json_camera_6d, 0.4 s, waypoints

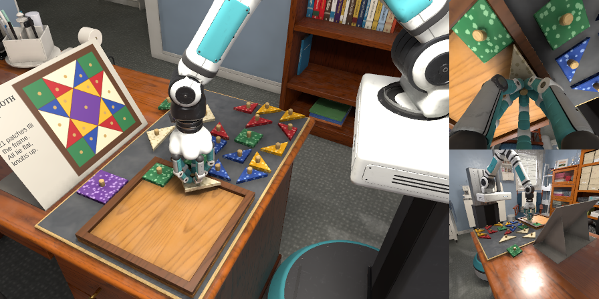R -78 64 927, 0 78 63, 90 27 -33, 8, tips 0 -13 146, 11 -3 147, 7 9 146, -7 10 147, -12 -4 147. Base. Camera 704, 1 -78 -63
{"arm": {"position": [-0.078, 0.064, 0.927], "rotation": [0.430, -0.570, 0.701, 0.903, 0.274, -0.331], "gripper": 0.008, "thumb": [0.000, -0.013, 0.146], "index": [0.011, -0.003, 0.147], "middle": [0.007, 0.009, 0.146], "ring": [-0.007, 0.010, 0.147], "little": [-0.012, -0.004, 0.147]}, "base": [0.000, 0.000, 0.000]}

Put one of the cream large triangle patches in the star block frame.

{"arm": {"position": [-0.078, 0.073, 0.936], "rotation": [0.429, -0.570, 0.701, 0.903, 0.274, -0.331], "gripper": 0.000, "thumb": [-0.001, -0.007, 0.142], "index": [0.001, -0.001, 0.141], "middle": [0.002, 0.002, 0.141], "ring": [-0.003, 0.002, 0.142], "little": [-0.001, 0.000, 0.141]}, "base": [0.000, 0.000, -0.001]}
